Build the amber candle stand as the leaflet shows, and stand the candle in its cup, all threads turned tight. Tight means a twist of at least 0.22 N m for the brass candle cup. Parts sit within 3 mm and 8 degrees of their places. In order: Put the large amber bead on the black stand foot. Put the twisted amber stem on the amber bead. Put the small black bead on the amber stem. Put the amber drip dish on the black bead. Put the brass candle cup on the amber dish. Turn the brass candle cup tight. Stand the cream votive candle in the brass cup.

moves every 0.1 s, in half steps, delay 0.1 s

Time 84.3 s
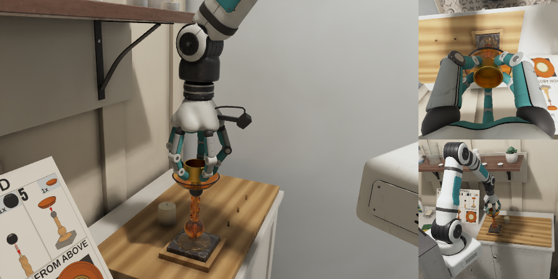C518 R496571418500600500400500503049t500469646i530490647m520526646r481527646l470490647e559436382

R504496501500608500500
R504498501500608500500
R502498500500608500500
R504496501500608500500t500508497i488505495m491491495r506489495
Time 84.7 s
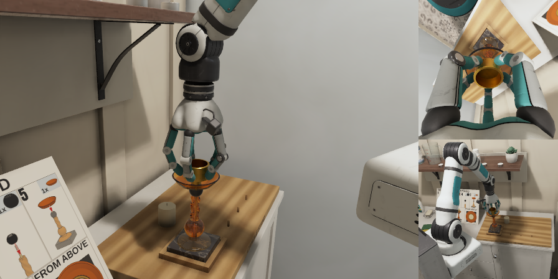C518 R496571418500600500426500567049t500469646i530490647m520526646r481527646l470490647e559436382

R504496501500608500500
R504498501502608500500
R504498499502608500500
R504498499500608500500
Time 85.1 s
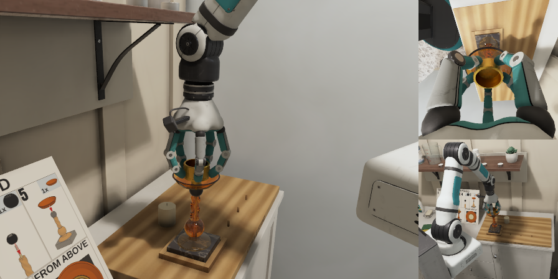C518 R496571418500600500496500600049t500468646i530490647m520526646r480526646l470490647e559436382

R504498499500610500500
R504498499500610500500
R504498499500608500500
R504498501500608500500
